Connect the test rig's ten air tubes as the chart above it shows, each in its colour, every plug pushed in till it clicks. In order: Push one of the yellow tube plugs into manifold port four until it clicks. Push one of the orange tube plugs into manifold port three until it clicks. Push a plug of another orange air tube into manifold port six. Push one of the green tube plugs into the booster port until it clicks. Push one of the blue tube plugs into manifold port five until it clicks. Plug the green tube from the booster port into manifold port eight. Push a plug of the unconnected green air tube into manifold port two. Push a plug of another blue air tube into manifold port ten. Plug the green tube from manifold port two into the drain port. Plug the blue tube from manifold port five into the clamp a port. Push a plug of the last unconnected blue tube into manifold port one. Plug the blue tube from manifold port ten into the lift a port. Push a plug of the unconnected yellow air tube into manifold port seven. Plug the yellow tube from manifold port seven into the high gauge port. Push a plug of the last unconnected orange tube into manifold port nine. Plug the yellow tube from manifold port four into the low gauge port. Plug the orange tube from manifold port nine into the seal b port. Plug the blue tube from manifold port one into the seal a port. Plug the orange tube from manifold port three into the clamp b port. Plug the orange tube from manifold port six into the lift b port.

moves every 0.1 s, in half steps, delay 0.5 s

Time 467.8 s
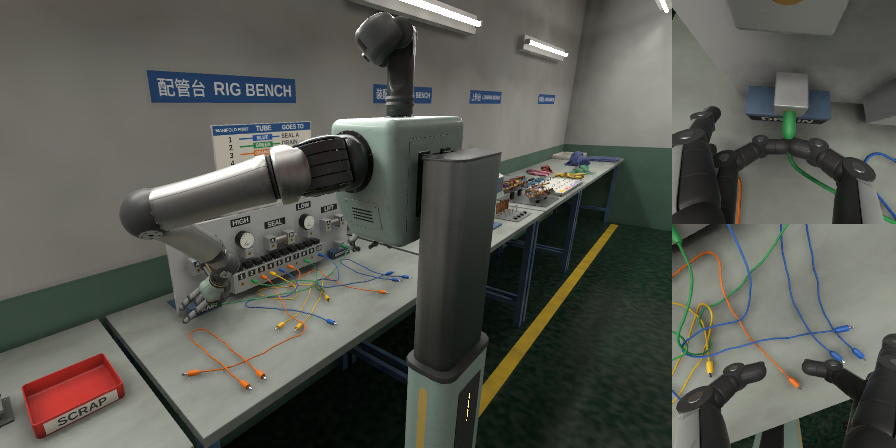C517 R524625571491598519589500545036t500472629i523603629m500526631r477599632e577522602 L393648513455578543569500572000t500512628i523423645m500499628r477414642e410547420

R532510502491564484500 L536462474506472474500t500508500i500491493m500489501
R532512502495564481500 L540466475509458461500t500503500m500498500
R531514504498566478500e480504501 L541472480510450454500e498486506
R528514505499564476500e478504500 L543478485506446453500e494490510
R528514505502564475500e474500500 L546482488503442454500e494494526
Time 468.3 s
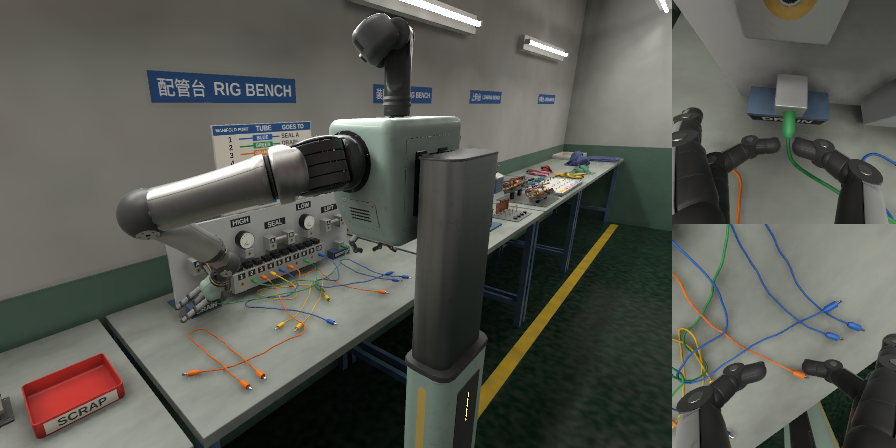C517 R528628572504599511599495509036t500472629i523603629m500526631r477599632e577523603 L394646512454578543567499574019t500520629i523406636m500484630r477404634e410546417

R530516501504562474500e468498498 L548484487501442455500e495494528
R532518502507562473500e468506498 L551486490498440458500e493496534
R531518504510560470500 L554488489495438459500e496500537
R532522502513558468500e465518497 L557490493492438462500e495502539
R529524503515558467500e458514496 L559492493489438463500e497504540
